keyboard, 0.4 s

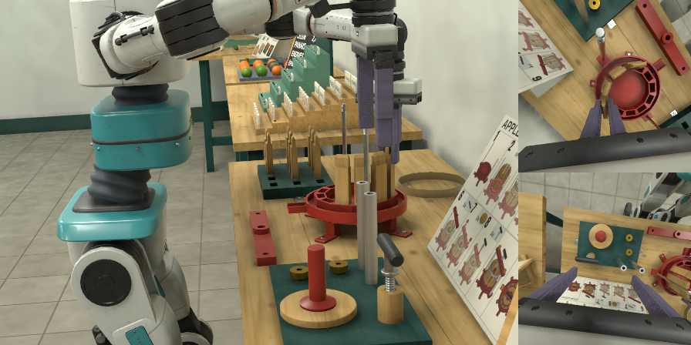R 170 251 1161, 0 100 0, -5 0 100, 128. L 254 394 1537, 0 100 0, -90 0 45, 15. Base. Camera 554, -1 26 97, 100 5 0

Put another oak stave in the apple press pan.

L> f14 x15
